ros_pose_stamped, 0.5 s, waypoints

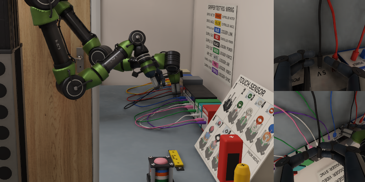R 573 -73 131, 56 24 -79, 14 91 38, 6, tips 0 -12 128, 12 11 130, -12 10 130. L 683 141 37, 20 22 -95, 12 96 25, 20, tips 0 19 129, 12 -18 131, -12 -18 131. Base. Camera 292 -1774 527, 10 97 -23, 100 -9 1
right_pose: {position: {x: 0.5726, y: -0.0732, z: 0.1315}, orientation: {x: 0.125, y: 0.938, z: 0.165, w: 0.279}}
right_gripper: {position: 0.0056}
right_thumb: {thumb_x: 0.0000, thumb_y: -0.0123, thumb_z: 0.1280}
right_index: {index_x: 0.0115, index_y: 0.0105, index_z: 0.1302}
right_middle: {middle_x: -0.0115, middle_y: 0.0105, middle_z: 0.1301}
left_pose: {position: {x: 0.6832, y: 0.1413, z: 0.0370}, orientation: {x: 0.071, y: 0.986, z: 0.120, w: 0.090}}
left_gripper: {position: 0.0203}
left_thumb: {thumb_x: 0.0000, thumb_y: 0.0192, thumb_z: 0.1292}
left_index: {index_x: 0.0115, index_y: -0.0182, index_z: 0.1306}
left_middle: {middle_x: -0.0115, middle_y: -0.0182, middle_z: 0.1305}
base: {forward: 0.0000, left: 0.0000, turn_left: 0.000}

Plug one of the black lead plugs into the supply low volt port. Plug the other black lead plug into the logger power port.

right_pose: {position: {x: 0.5725, y: -0.0733, z: 0.1315}, orientation: {x: 0.125, y: 0.938, z: 0.165, w: 0.279}}
right_gripper: {position: 0.0000}
right_thumb: {thumb_x: 0.0000, thumb_y: -0.0039, thumb_z: 0.1235}
right_index: {index_x: 0.0115, index_y: 0.0034, index_z: 0.1261}
right_middle: {middle_x: -0.0115, middle_y: 0.0034, middle_z: 0.1268}
left_pose: {position: {x: 0.6791, y: 0.1425, z: 0.0378}, orientation: {x: 0.065, y: 0.988, z: 0.124, w: 0.064}}
left_thumb: {thumb_x: 0.0000, thumb_y: 0.0194, thumb_z: 0.1293}
left_index: {index_x: 0.0115, index_y: -0.0189, index_z: 0.1302}
left_middle: {middle_x: -0.0115, middle_y: -0.0181, middle_z: 0.1306}
base: {forward: 0.0003, left: 0.0001, turn_left: 0.000}
